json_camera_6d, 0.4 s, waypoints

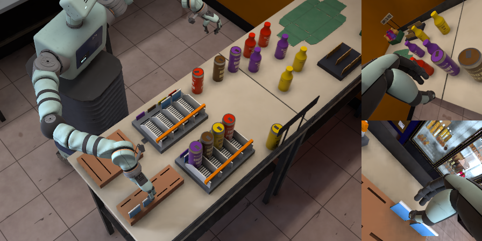R -122 262 1507, 0 56 83, 67 62 -42, 19, tips 12 23 105, 20 55 105, 5 55 105. L 138 -399 1849, 0 57 82, -100 5 -3, 23, tips 13 -22 104, 20 -57 105, 5 -57 105. Base. Camera 1511, 0 -57 -82
{"right": {"position": [-0.122, 0.262, 1.507], "rotation": [0.742, -0.555, 0.376, 0.670, 0.615, -0.415], "gripper": 0.019, "thumb": [0.012, 0.023, 0.105], "index": [0.020, 0.055, 0.105], "middle": [0.005, 0.055, 0.105]}, "left": {"position": [0.138, -0.399, 1.849], "rotation": [0.062, 0.822, -0.565, -0.998, 0.053, -0.032], "gripper": 0.023, "thumb": [0.013, -0.022, 0.104], "index": [0.020, -0.057, 0.105], "middle": [0.005, -0.057, 0.105]}, "base": [0.000, 0.000, 0.000]}

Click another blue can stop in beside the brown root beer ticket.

{"right": {"position": [-0.122, 0.294, 1.541], "rotation": [0.743, -0.553, 0.378, 0.670, 0.612, -0.421], "gripper": 0.019, "thumb": [0.012, 0.023, 0.105], "index": [0.020, 0.055, 0.105], "middle": [0.006, 0.055, 0.105]}, "left": {"position": [0.137, -0.400, 1.849], "rotation": [0.061, 0.822, -0.566, -0.998, 0.052, -0.031], "gripper": 0.023, "thumb": [0.012, -0.021, 0.104], "index": [0.020, -0.057, 0.105], "middle": [0.005, -0.057, 0.105]}, "base": [0.000, 0.000, 0.000]}
